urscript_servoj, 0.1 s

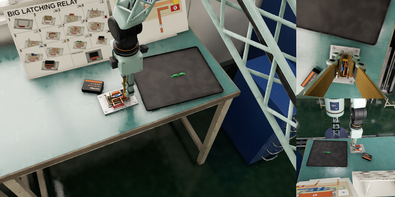R joints -12 54 98 0 27 101, 821 176 54, 0 0 -100, -100 -2 0, 15. Torso joints 236. Camera 134 393 975, 54 -24 -81, -38 -92 2
servoj([-0.2174, 0.9445, 1.7171, 0.0050, 0.4778, 1.7686])
rq_move(233)
set_torso([0.236])

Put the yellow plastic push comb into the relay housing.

servoj([-0.2179, 0.9466, 1.7144, 0.0052, 0.4785, 1.7690])
rq_move(218)
